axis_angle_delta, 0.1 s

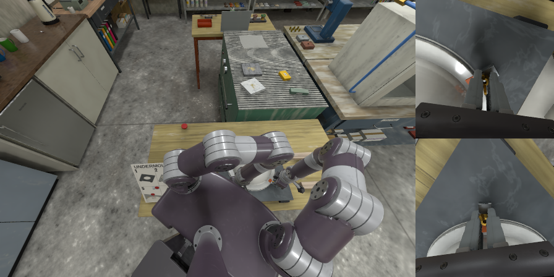R 380 -203 78, 0 -1 -100, -100 3 0, 13. L 236 -10 79, 0 0 -100, -66 75 1, 13. Base. Head 34 60. Camera -6 33 947, 41 28 -87, 56 -83 0

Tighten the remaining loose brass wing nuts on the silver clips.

right position: 0.1 0.3 0.0; rotation: 0.01 -0.01 -1.00 29.5; gripper: 0.0
left position: 0.3 0.0 0.0; rotation: -0.01 -0.01 -1.00 29.0; gripper: 0.0
base: 0.0 0.0 0.0
head: -0.1 0.0
